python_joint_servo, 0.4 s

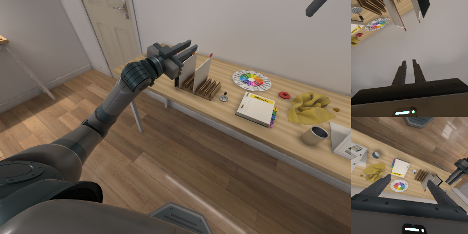R joints 123 41 -75 98 -68 104 -116, 555 -198 436, 27 18 -94, -3 98 18, 128. L joints 39 34 -25 136 18 -59 18, 665 145 296, 91 -42 6, 39 88 29, 22. Torso joints 589. Base. Head 19 49. Camera 129 25 511, 62 21 -76, 32 -95 0
right.servo_j([2.143, 0.722, -1.308, 1.706, -1.183, 1.815, -2.017])
right.gripper.move(0.128)
left.servo_j([0.682, 0.585, -0.435, 2.371, 0.312, -1.035, 0.317])
left.gripper.move(0.022)
torso.move(0.589)
base.move(0.000, 0.000, 0.000)
head.move(0.329, 0.854)

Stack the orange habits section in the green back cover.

right.servo_j([2.142, 0.722, -1.309, 1.706, -1.184, 1.815, -2.017])
left.servo_j([0.371, 0.572, -0.297, 2.290, 0.207, -0.830, 0.418])
